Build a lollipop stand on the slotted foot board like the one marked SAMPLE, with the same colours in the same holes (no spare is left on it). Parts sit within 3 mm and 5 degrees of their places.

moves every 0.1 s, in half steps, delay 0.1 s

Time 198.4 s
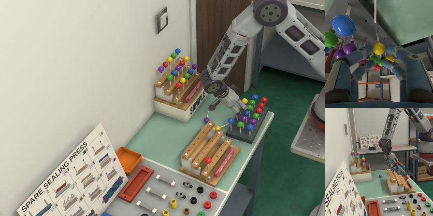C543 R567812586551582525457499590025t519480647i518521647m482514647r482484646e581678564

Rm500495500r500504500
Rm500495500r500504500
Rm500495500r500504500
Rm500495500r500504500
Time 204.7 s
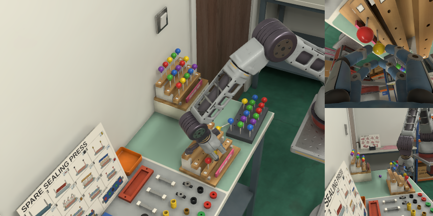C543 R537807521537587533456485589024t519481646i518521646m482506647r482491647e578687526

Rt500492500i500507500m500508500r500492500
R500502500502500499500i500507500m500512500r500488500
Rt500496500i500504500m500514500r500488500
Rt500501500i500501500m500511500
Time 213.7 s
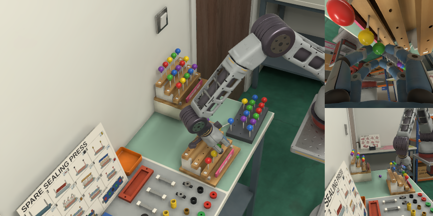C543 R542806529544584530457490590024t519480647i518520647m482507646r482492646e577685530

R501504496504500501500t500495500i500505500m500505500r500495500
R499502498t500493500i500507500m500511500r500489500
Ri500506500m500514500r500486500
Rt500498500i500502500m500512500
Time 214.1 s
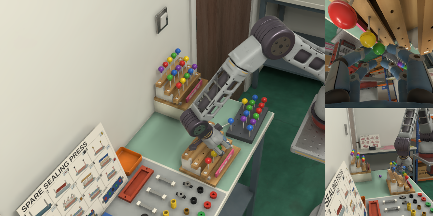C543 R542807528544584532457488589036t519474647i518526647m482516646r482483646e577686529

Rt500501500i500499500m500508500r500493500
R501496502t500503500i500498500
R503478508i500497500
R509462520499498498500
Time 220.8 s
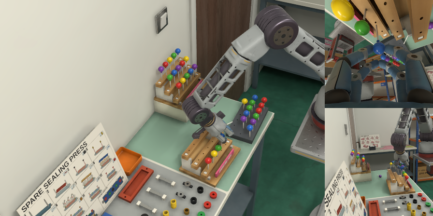C543 R547800538547582532457491590020t519483646i518519646m482505645r482494645e580681535

R496510495
R499506498
R501504502
hold
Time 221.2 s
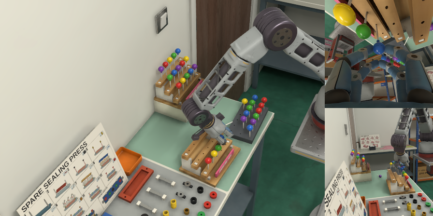C543 R546802537548582532457491590020t519483646i518519646m482505645r482494645e579682535

hold
hold
R502500499
R503502501
R504504501
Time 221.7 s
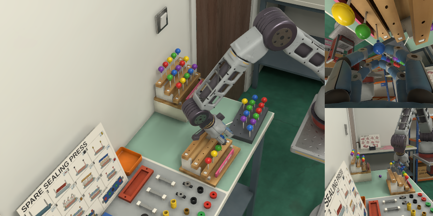C543 R547802537547582532457491590020t519483646i518519646m482505645r482494645e580682535

R503506501
R503506501
R501506502
R502506499
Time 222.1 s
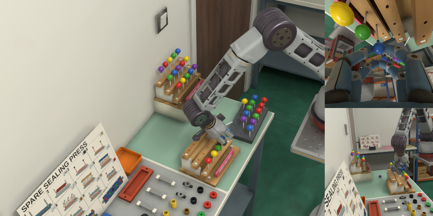C543 R547803537547582532457491590020t519483646i518519646m482505645r482494645e579682535

R500508500
R499508498t500505498i500492498m500494497r500507497
R499508498503502501500t499500500i500499500m500499500r500501500
R500508494507502502500t500499500i500501500m500501500r500499500
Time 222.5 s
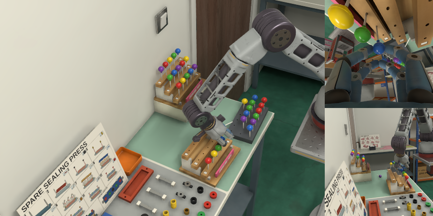C543 R547805537547582532457490590021t518482647i518519646m482506646r482494646e578683534

R502508493509500501500
R500506494509500501500t500499500i500501500m500501500r500499500
R501504496507500502500i500501500r500499500
Rt500495500i500505500m500505500r500495500
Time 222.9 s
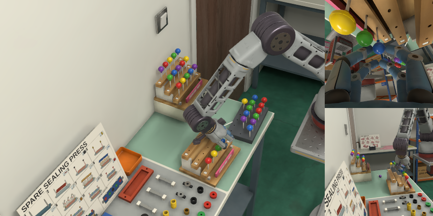C543 R547806536547581536458484589025t518480647i518521647m482507646r482492646e578684532

R501502497t500493500i500507500m500511500r500488500
Rt500495500m500515501r500486501
Ri500503500
Rt500501500i500499500
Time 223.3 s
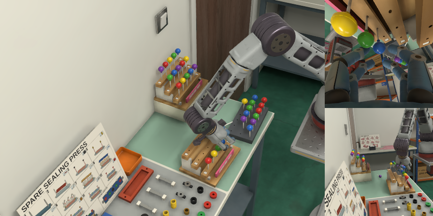C543 R547806536546581537457484589037t518474647i518527647m482520647r482479647e578685532

R498496501t500500499i500501500m500505500r500496500
R499478504499496498500t500500499i500499500r500497500
R497460510496490495500t500499500
R496458520487472487500
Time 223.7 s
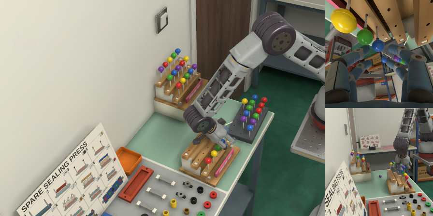C543 R547802537546580537455485588036t518475646i518527647m482525647r482475647e579683532

R492472532480454479500i500499500m500501500r500499500
R491484541476444472500
R490492544475442471500
R488498546474442469500
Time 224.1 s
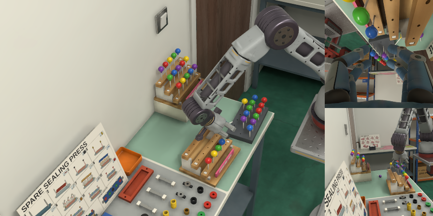C543 R545798544546579541427508568036t518474647i518526647m482525647r482475647e580681536

R488500546474444469500
R488502546476444466500
R488500546476444466500
R488500546475444464500
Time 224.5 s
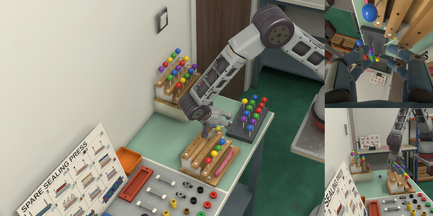C543 R543798554547576545412536531036t518474647i518526647m482525647r482475647e578682539

R488500546475446464500
R488502546475446464500
R488500546473446465500
R489500548472448463500
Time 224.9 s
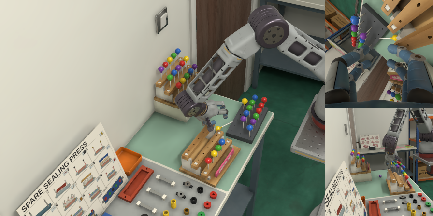C543 R541798563548573549420559490036t518474647i518526647m482525647r482475647e576684543

R488500546474448462500
R488502546474448460500
R488500546474450460500
R488502546473450459500
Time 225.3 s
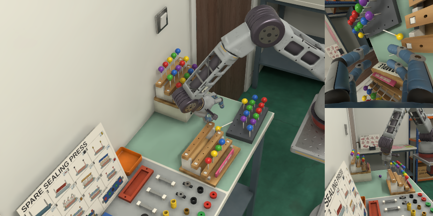C543 R538798573549570553448572454036t518474647i518526647m482525647r482475647e573686547

R488502544474450460500
R489506542473450459500
R492510539474452456500
R493516534474454456500
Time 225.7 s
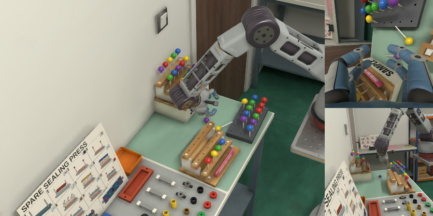C543 R536799581550566557489569429036t518474647i518526647m482525647r482475647e570690550

R493520528474454456500
R493526523474454454500
R495530521476454453500
R496534518475456452500
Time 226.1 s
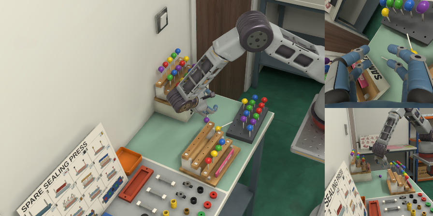C543 R535804586551560561533552421036t518474647i518526647m482525647r482475647e566696551

R496538514475458452500
R496540512475458452500
R498540511475458452500
R497538510477462453500
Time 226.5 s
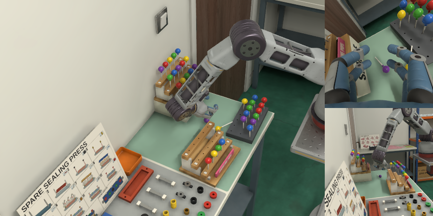C543 R534811589552554566568521429036t518474647i518526647m482525647r482475647e561704551

R497538510479468458500
R498542505487480475500
R499542503
R500528500
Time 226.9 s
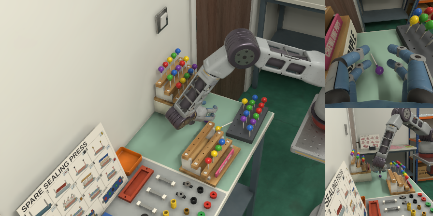C543 R534819591552550569580500440036t518474647i518526647m482525647r482475647e557712551

hold
hold
R497516497500500500500
R496532495
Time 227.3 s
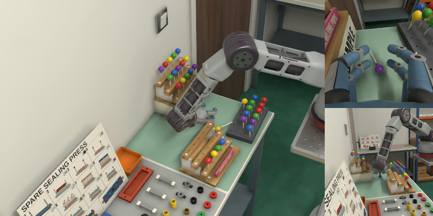C543 R534821591552550569580500440036t518474647i518526647m482525647r482475647e557713550

R496540495501500497500
R499532498
R499520498
hold
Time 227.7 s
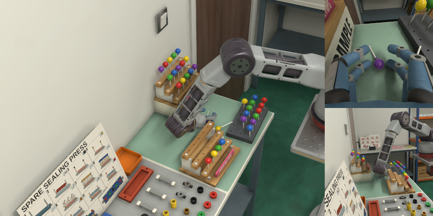C543 R533828590553549569580500440036t518474647i518526647m482525647r482475647e554719550

R500500500
Rt500502500i500498500m500498500r500502500
Rt500505500i500495500m500494500r500506500
Rt500505500
